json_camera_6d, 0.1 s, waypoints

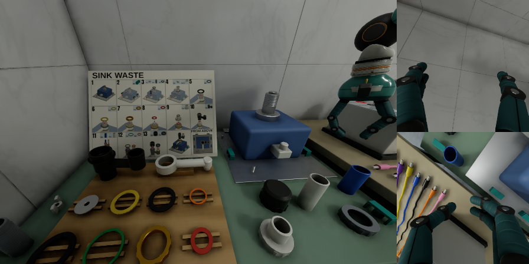R 429 1 367, 9 95 29, -68 -15 72, 25, tips 0 -21 145, 12 21 146, -12 21 146. L -145 -600 -193, -77 -22 60, 20 81 55, 126, tips 0 75 145, 12 -74 147, -12 -74 147. Base. Head -27 29. Camera 282, 0 -88 -48
{"right": {"position": [0.429, 0.001, 0.367], "rotation": [-0.728, 0.260, -0.635, -0.680, -0.155, 0.717], "gripper": 0.025, "thumb": [0.000, -0.021, 0.145], "index": [0.012, 0.021, 0.146], "middle": [-0.012, 0.021, 0.146]}, "left": {"position": [-0.145, -0.600, -0.193], "rotation": [0.604, -0.547, 0.579, 0.201, 0.808, 0.553], "gripper": 0.126, "thumb": [0.000, 0.075, 0.145], "index": [0.012, -0.074, 0.147], "middle": [-0.012, -0.074, 0.147]}, "base": [0.000, 0.000, 0.000], "head": [-0.474, 0.498]}

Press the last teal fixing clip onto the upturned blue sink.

{"right": {"position": [0.435, 0.024, 0.320], "rotation": [-0.522, 0.233, -0.821, -0.847, -0.028, 0.530], "gripper": 0.027, "thumb": [0.000, -0.023, 0.145], "index": [0.012, 0.022, 0.147], "middle": [-0.012, 0.021, 0.146]}, "left": {"position": [-0.146, -0.600, -0.192], "rotation": [0.605, -0.547, 0.579, 0.202, 0.808, 0.553], "gripper": 0.126, "thumb": [0.000, 0.075, 0.145], "index": [0.012, -0.074, 0.147], "middle": [-0.012, -0.074, 0.147]}, "base": [-0.001, 0.000, 0.000], "head": [-0.465, 0.496]}
